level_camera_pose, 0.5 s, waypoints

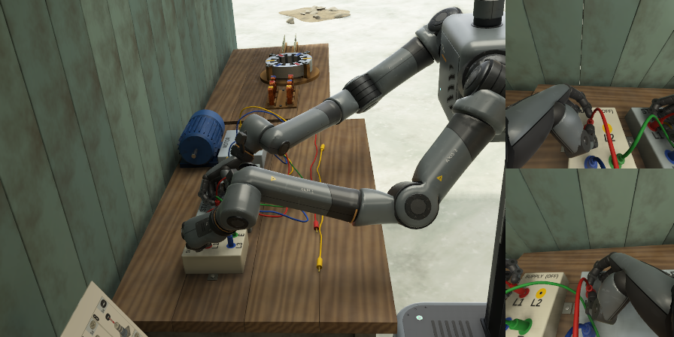R -165 746 1220, -8 75 -66, -93 18 32, 0, tips 12 35 108, 25 56 111, 6 46 63, -14 43 56. L -182 731 1068, 3 76 65, 99 -12 10, 4, tips 17 -30 108, 25 -57 110, 6 -45 63, -14 -43 56. Base. Camera 814, -5 47 88, 100 10 0
R459686555492575434407518532000t500500500i500500500m500500500r500500500 L455683517503576565599488510004t500500500i500500500m500500500r500500500 B500500500

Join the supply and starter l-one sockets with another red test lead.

R459686555492575434407518532001t507513494i499485491m500500499r500501499 L455681517504577564599487510005t500499499i501495500m500501510r500503508
